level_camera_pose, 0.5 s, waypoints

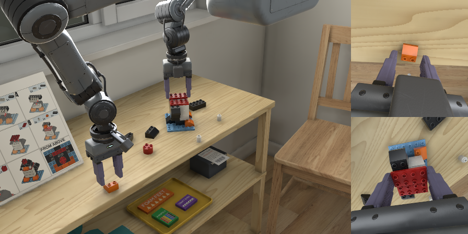R -9 613 1337, 0 100 0, 100 0 9, 63. L -200 676 943, 1 100 0, 79 -1 61, 46. Base. Camera 719, -1 47 88, 100 3 0
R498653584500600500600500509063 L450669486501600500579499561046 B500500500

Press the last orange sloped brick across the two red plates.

R498656584500600500600500509053 L450675486501600500579500561008
